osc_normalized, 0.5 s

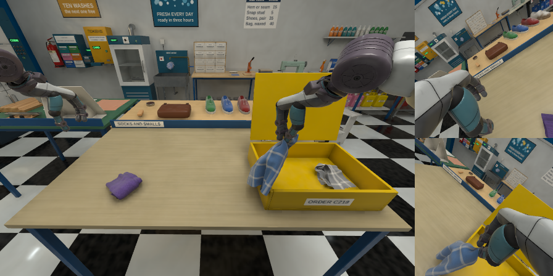R 685 -249 260, 0 -1 -100, 97 25 0, 0, tips 20 43 152, 33 60 154, 7 59 153. L 800 521 254, 0 0 -100, -100 0 0, 60, tips 21 -18 153, 34 -98 154, 9 -99 154. Base. Head 0 32. Camera 246 0 519, 85 0 -52, 0 -100 0

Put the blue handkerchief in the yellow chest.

[-0.158, -0.284, -0.426, 0.009, -0.009, -0.335, 1.00, 0.000, 0.000, 0.000, 0.000, 0.000, 0.000, 0.000, 0.000, 0.000, 0.000, 0.000, 0.000, 0.000, 0.000, 0.000, -0.02, 0.000, 0.000, 0.000, 0.000, 0.000, 0.000, 0.000, 0.000, 0.000, 0.000, 0.000, 0.000, 0.000, 0.000]
